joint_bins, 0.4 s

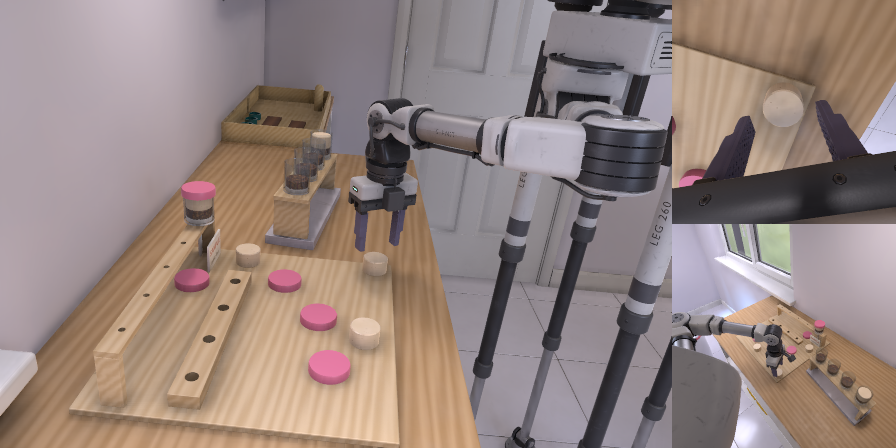R joints -49 96 93 134 88 83 11, 569 -109 71, 0 0 -100, -99 11 0, 61. Torso joints 677. Base. Camera 1143 601 515, -51 -75 -42, -84 53 7

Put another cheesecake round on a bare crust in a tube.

129 122 144 127 145 121 127 141 128 128 128 128
